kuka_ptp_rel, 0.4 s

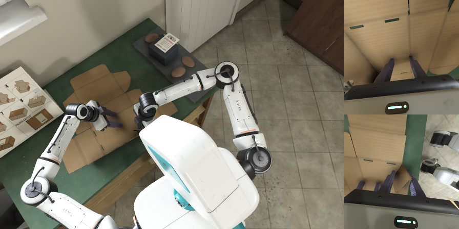R joints 100 20 -103 101 100 -67 -12, 416 13 29, 0 21 -98, -100 -2 -1, 47. L joints 89 35 -96 81 109 -66 -49, 539 93 19, 1 -43 -90, 100 1 1, 54. Torso joints 204. Base. Camera 52 79 1052, 33 -21 -92, -51 -86 1

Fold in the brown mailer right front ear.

R: PTP_REL {A1 0.11, A2 -0.26, A3 -0.04, A4 -0.14, A5 -0.03, A6 -0.29, A7 0.12}
R: GRIP(11.3)
L: GRIP(54.8)
